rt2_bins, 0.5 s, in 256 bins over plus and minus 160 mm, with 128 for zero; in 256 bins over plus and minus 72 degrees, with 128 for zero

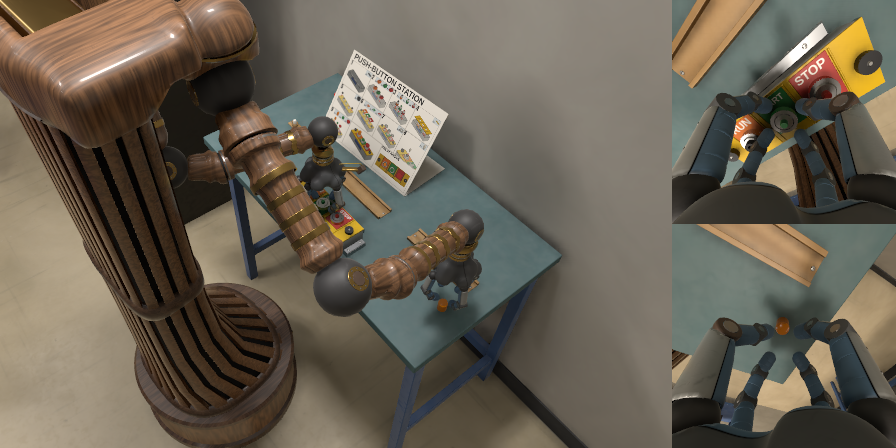R 425 -645 88, 0 0 -100, -41 -91 0, 46, tips 0 -33 179, 33 0 179, 0 33 179, -32 0 179. L 401 -176 80, 0 0 -100, 0 -100 0, 51, tips 0 36 179, 36 0 179, 0 -35 178, -37 0 179. Base. Camera -389 -1063 1458, 43 45 -78, 73 -68 1

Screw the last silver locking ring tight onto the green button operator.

0 128 128 128 128 128 128 194 128 128 128 128 128 128 128 128 128 128 128 128 128 128 127 127 128 121 203 128 123 128 122 128 128 128 135 128 135 128 128 128 128 128
